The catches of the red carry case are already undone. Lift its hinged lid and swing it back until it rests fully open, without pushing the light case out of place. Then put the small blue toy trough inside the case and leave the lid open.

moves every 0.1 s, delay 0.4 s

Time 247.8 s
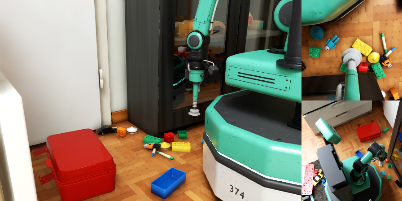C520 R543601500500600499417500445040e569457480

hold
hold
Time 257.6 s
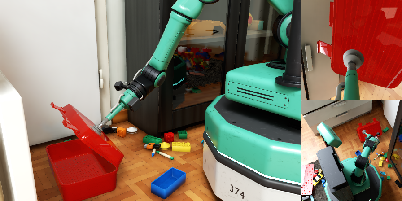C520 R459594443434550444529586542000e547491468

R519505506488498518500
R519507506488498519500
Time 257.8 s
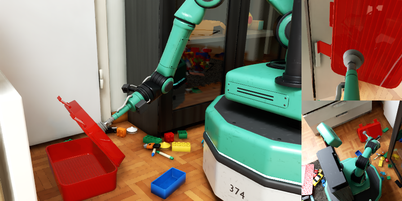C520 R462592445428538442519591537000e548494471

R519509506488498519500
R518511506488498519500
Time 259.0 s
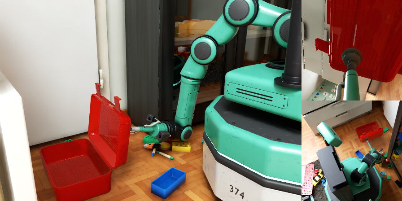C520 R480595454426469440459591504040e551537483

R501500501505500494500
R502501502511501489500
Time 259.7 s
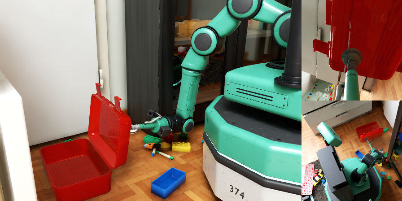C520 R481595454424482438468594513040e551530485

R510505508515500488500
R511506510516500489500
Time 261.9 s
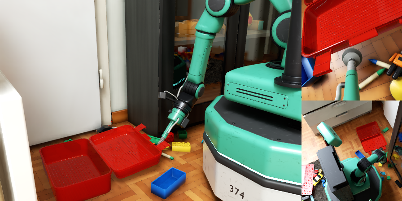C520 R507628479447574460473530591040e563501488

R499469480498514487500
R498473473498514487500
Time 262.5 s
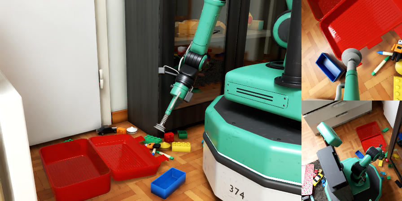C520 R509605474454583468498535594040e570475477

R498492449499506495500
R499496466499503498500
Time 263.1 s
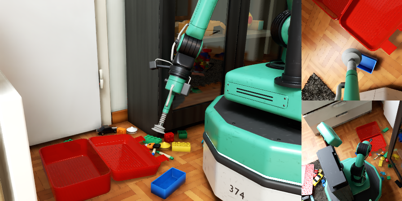C520 R508595447466590475526535590040e570462458

hold
hold
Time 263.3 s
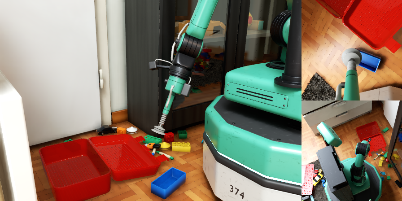C520 R508595445466590474527536589040e570461456

R501502499
hold
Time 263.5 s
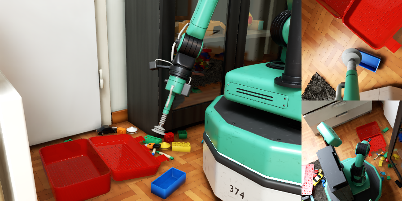C520 R508595446466590474527536589040e570461456

hold
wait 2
R498501499500502500500
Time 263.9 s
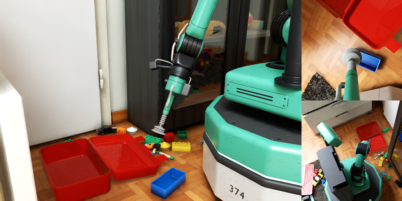C520 R508595446466590474527536589040e570461457

R494502500501505500500
R489504502502508501500
R486505504502512501500
R485507505502516500500
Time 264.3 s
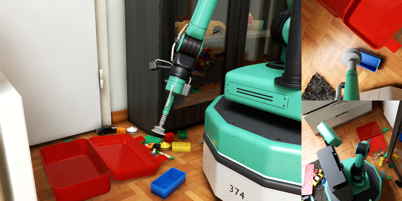C520 R508595446466590474527536589040e570461457

R485509505503519499500
R486511505503521498500
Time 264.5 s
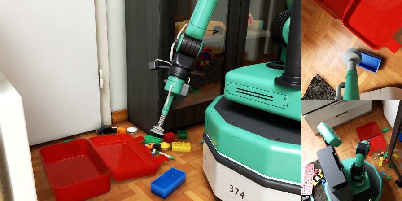C520 R507595446465590475530536588040e569462456

R489511505503523497500
R495513503503524495500
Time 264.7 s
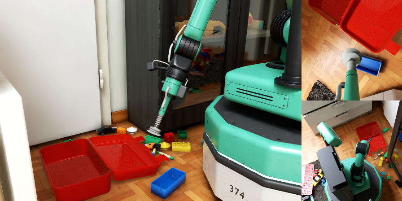C520 R504596447463591479537535586040e569463455

R501516500502525494500e468510492
R508518497502525493500e473514491
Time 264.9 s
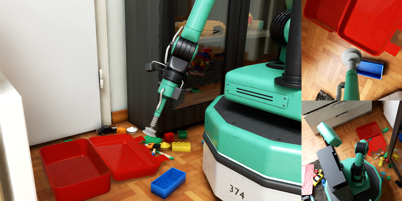C520 R500597448462591486548533581040e567464454

R513517493502525492500e476515490
R518517489501524490500e476514489
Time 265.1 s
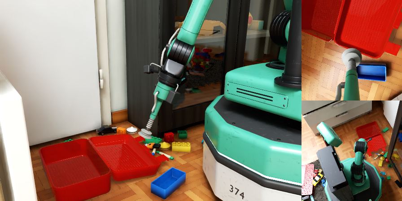C520 R497599449462592494562530573040e564466452

R521516486500523490500e477513489
R524514483500520490500
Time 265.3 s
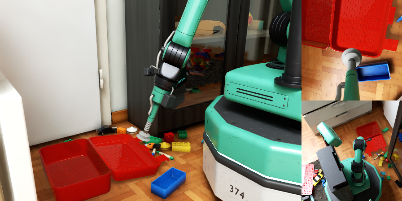C520 R497602450467594501575526561040e560467449

R523512481500518491500
R522510481499515492500
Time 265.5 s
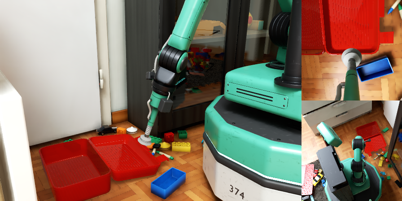C520 R498604449471596507584522550040e558469446

R519508483499512493500
R515506486499509494500
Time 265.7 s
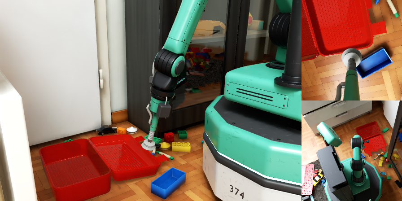C520 R502608446482598512594514531040e555471443

R511504491499506495500
R506502496
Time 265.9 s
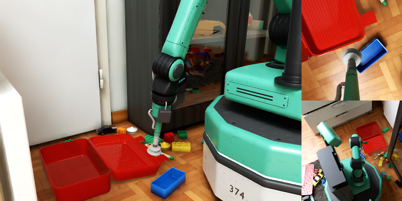C520 R505609443488598514597509521040e553472439

R502501498
hold
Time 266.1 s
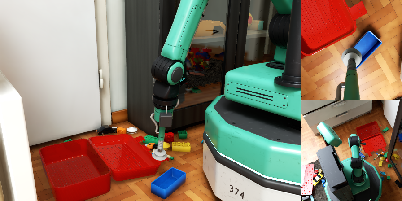C520 R510611438496599514600503509040e552474437

hold
hold
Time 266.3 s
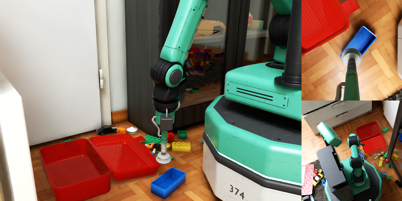C520 R512612437500599514600500505040e551474436

hold
hold
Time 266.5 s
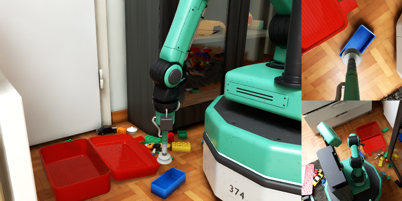C520 R513612436501599513600498504040e551474436

R502500500
hold
R502501500
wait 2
R503519502501501500500
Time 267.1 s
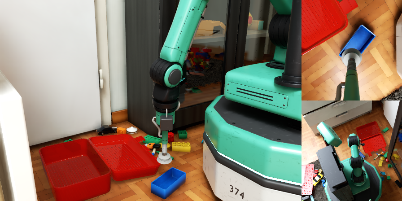C520 R513612436501599513600498504040e551474436

R505538503
R507548504500501500500
R504545502
R503538501
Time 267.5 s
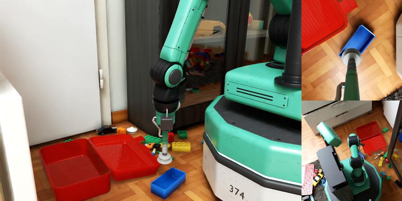C520 R513612436501599513600498504040e551474436

R502530500500500500500
R502522500
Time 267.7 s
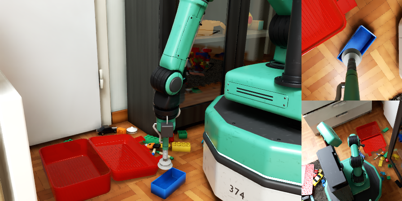C520 R514620437502599514600498503040e548480435

R503517500
R503510499
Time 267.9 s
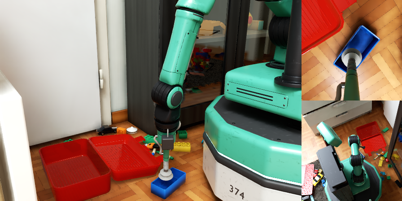C520 R514629437502599513600498502040e544487435

hold
hold
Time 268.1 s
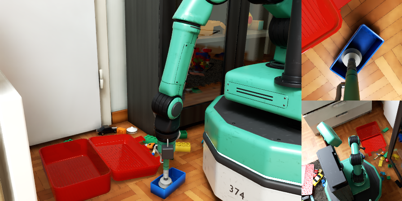C520 R514634437502599513600498502040e542493434

R502501500500500500460
hold
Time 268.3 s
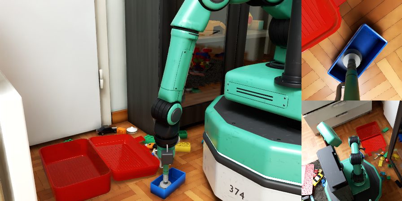C520 R514639437502599513600498502040e541496434

hold
hold
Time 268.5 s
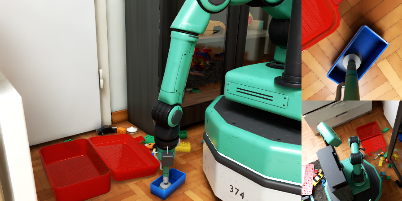C520 R514640437502599513600498502040e541497434

hold
hold
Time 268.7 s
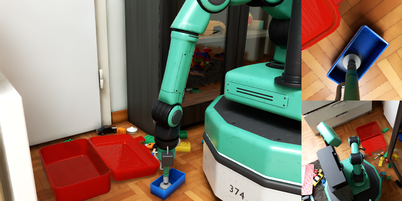C520 R514640437502599513600498502040e541497434

hold
hold
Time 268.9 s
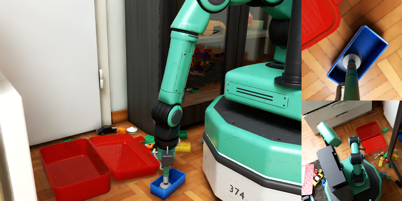C520 R514640437502599513600498502000e541497434

R502496501
R502490501
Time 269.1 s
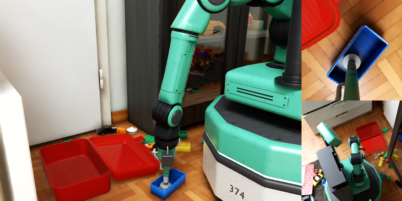C520 R514640437502599513600498503000e541497434

R501479500
R502471500
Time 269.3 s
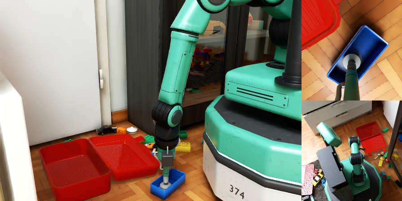C520 R514640437502599513600498503000e541497434

R501465499501500500500
R502463500
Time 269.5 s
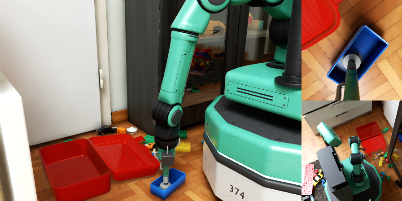C520 R514639437502599513600498503000e541496434

R501461500
R501463501
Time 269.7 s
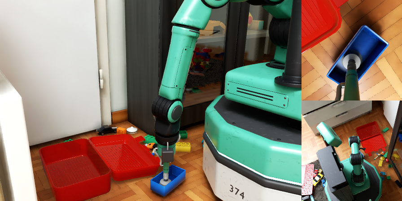C520 R514635437501599513600498503000e542493435

R501477500
hold
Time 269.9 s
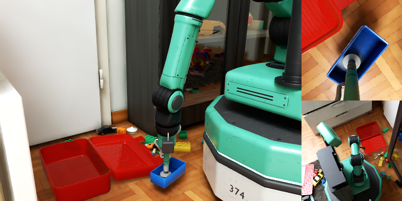C520 R514628437501599513600499503000e544486435

R502501500
hold
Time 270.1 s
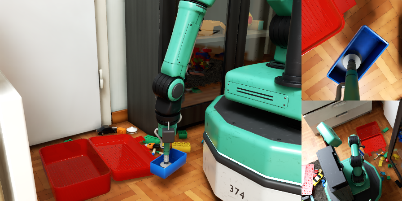C520 R514620437501599513600499503000e548480436

R498501500501499500500
R486501502501493500500
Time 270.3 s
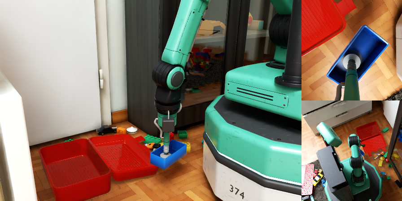C520 R514614437501599513600499503000e551475436

R472501504501485500500
R464500506501481500500
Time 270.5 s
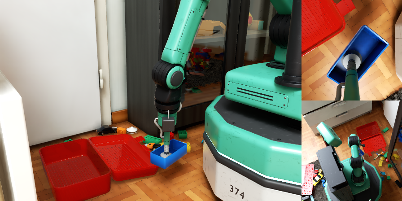C520 R514614437501599513600498503000e550475436

R463500505501480501500
R464501505500480501500
